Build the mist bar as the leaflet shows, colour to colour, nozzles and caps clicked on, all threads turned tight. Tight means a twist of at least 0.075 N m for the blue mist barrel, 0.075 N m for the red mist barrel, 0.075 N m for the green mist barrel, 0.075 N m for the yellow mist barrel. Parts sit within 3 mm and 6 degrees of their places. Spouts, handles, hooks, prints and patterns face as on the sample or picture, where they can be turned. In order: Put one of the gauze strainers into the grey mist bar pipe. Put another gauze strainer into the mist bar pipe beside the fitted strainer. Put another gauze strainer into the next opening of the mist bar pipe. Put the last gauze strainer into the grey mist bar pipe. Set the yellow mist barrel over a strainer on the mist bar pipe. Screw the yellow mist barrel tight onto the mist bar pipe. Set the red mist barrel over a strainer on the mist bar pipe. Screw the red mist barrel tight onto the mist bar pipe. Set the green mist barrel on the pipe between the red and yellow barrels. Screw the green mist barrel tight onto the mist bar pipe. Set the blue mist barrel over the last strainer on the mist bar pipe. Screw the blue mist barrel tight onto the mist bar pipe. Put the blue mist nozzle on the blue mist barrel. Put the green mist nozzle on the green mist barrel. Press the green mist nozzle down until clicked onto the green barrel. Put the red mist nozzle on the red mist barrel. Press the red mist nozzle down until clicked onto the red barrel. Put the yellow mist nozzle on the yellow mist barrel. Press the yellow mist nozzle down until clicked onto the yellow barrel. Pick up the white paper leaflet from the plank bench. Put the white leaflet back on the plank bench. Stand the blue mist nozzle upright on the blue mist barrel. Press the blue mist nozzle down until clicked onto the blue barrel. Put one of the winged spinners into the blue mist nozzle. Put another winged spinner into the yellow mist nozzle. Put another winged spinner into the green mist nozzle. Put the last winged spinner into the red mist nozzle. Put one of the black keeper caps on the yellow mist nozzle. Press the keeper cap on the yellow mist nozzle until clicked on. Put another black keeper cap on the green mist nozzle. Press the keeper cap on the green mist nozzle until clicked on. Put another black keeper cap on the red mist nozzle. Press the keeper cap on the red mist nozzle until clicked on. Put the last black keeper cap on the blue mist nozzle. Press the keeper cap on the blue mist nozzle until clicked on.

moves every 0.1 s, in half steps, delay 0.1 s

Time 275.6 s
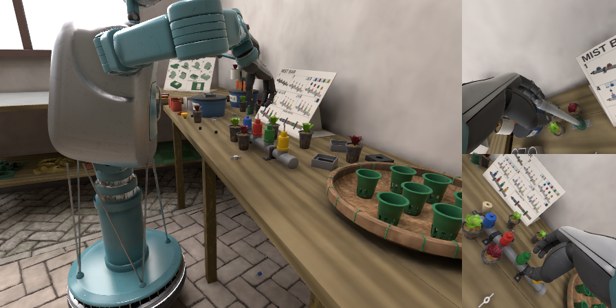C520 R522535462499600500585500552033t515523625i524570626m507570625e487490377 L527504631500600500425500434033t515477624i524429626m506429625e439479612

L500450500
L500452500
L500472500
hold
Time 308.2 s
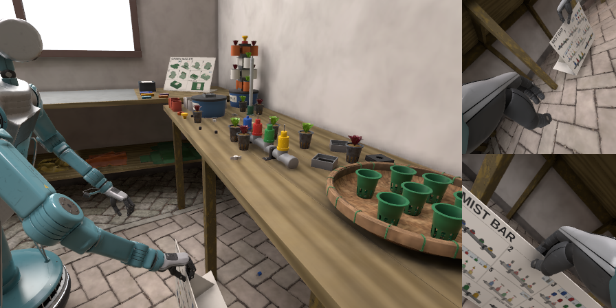C520 R463684437526596509591472530000t514540623i522552625m505552625e399592387 L373681534517599497402517512033t515477624i524429626m506429626e285598562

R512504500501534497500
R509504499499530498500
R509502499499528498500
R508500497499526498500
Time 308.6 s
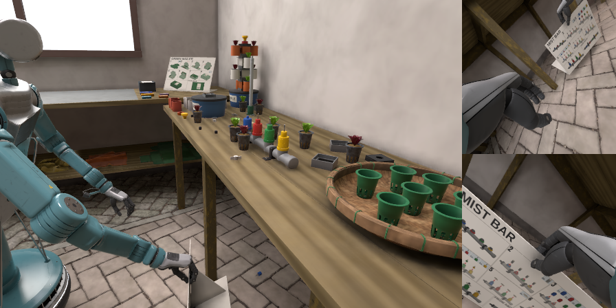C520 R465686437528596502596471508000t514540623i522552625m505552625e397595393 L373681534517599497402517512033t515477624i524429626m506429626e285598562

R506500498500524500500
R505500497500520500500
R503500498499514498500
hold
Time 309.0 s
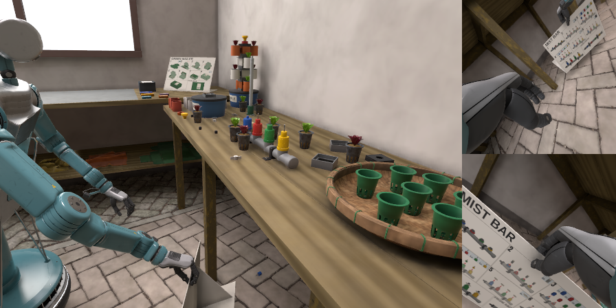C520 R466686436528596498596472494000t514540623i522552625m505552625e396596398 L373681534517599497402517512033t515477624i524429626m506429626e285598562

R500498500501502497500
hold
hold
R501498502500500500500
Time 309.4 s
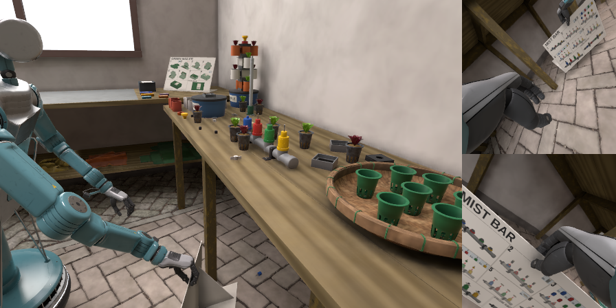C520 R466686436529596498595471493000t514540623i522552625m505552625e396597398 L373681534517599497402517512033t515477624i524429626m506429626e285598562

hold
hold
R497496502499496498500
R493498504499492498500
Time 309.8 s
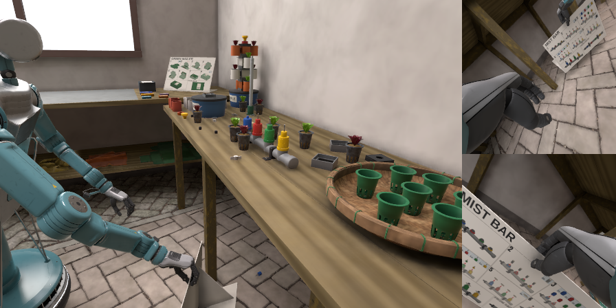C520 R466686437529596498595471494000t514540623i522552625m505552625e396596398 L373681534517599497402517512033t515477624i524429626m506429626e285598562

R490500504500490500500
R489500505500488500500
R489500505500488500500
R490500504500488500500
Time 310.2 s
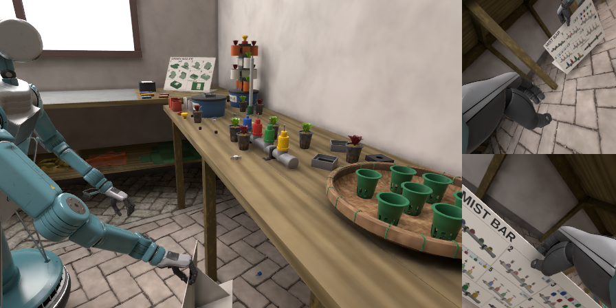C520 R464687438529596501596471502000t514540623i522552625m505552625e396596395 L373681534517599497402517512033t515477624i524429626m506429626e285598562

R492498503500492500500e506494491
R497498502500494500500t503530484
hold
hold
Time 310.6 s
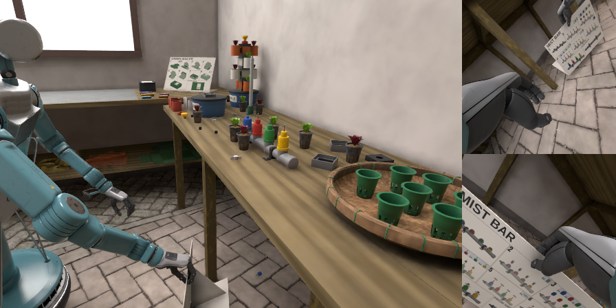C520 R463687438528596502596472507000t514540623i522552625m505552625e397595394 L373681534517599497402517512033t515477624i524429626m506429626e285598562

hold
hold
hold
hold
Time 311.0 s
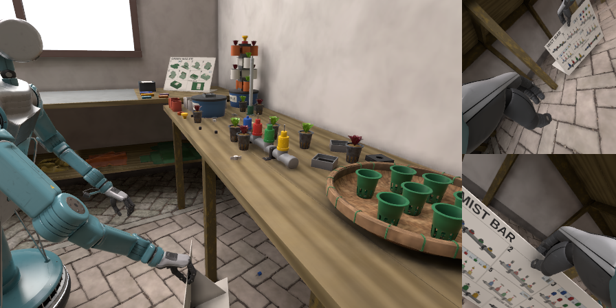C520 R463687438528596502596472507000t514540623i522552625m505552625e397595394 L373681534517599497402517512033t515477624i524429626m506429626e285598562

R501496502
hold
hold
hold
hold
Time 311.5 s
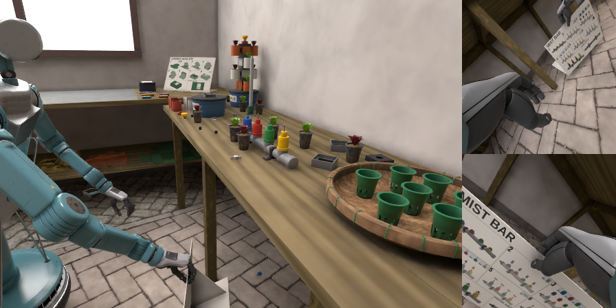C520 R463687438528596502596472507000t514540623i522552625m505552625e397595394 L373681534517599497402517512033t515477624i524429626m506429626e285598562

Re482516495
Re470526493
Re468526494
R500498500501500497500e469524496
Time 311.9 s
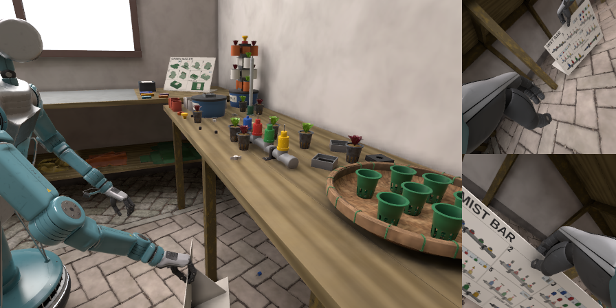C520 R463686438528596502596472506000t514540623i522552625m505552625e392599393 L373681534517599497402517512033t515477624i524429626m506429626e285598562

Rt503529485e468524499
Re469524503
Re468522506
Re468522509
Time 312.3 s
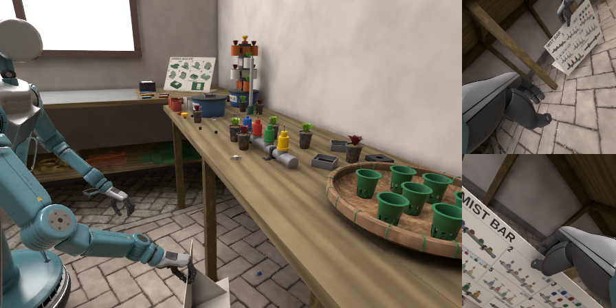C520 R463687438529596502596471506000t514540623i522552625m505552625e387603394 L373681534517599497402517512033t515477624i524429626m506429626e285598562

Re467522511
Re467520516
Re469518518
Re470518519
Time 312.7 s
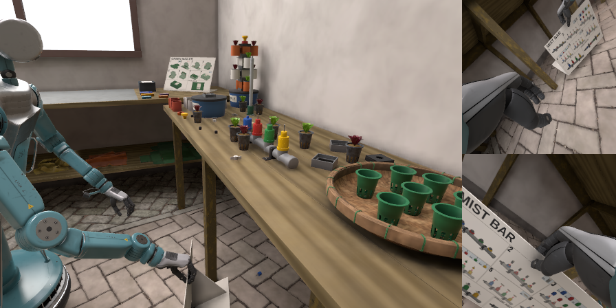C520 R463687439529596502596471506000t514540623i522552625m505552625e380607396 L373681534517599497402517512033t515477624i524429626m506429626e285598562

Re470518524
Re472514527
Re473512529
Re480510525
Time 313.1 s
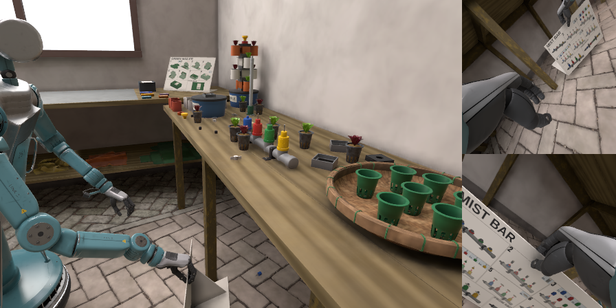C520 R463687438529596502596471506000t514540623i522552625m505552625e373611403 L373681534517599497402517512033t515477624i524429626m506429626e285598562

R499498498
hold
hold
hold
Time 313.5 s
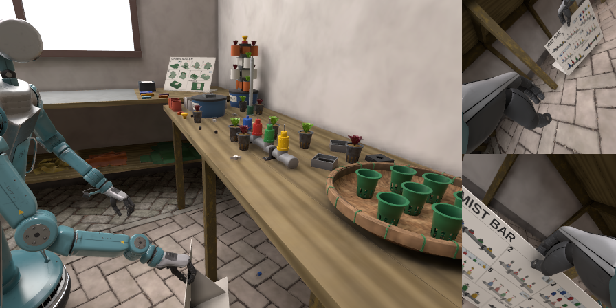C520 R463687438529596502595471506000t514540623i522552625m505552625e371612404 L373681534517599497402517512033t515477624i524429626m506429626e285598562

B501500500
B507501500
B515503500
B525505500
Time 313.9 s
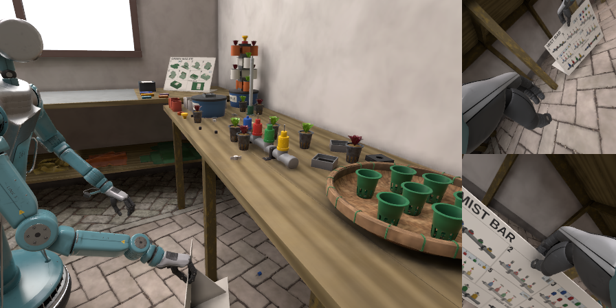C520 R464686439529596502595471506000t514540623i522552625m505552625e372612405 L374681535517599497402517512033t515477624i524429626m506429626e286598563

L500500500 B534506500
B541507500
B548508500
B554510500
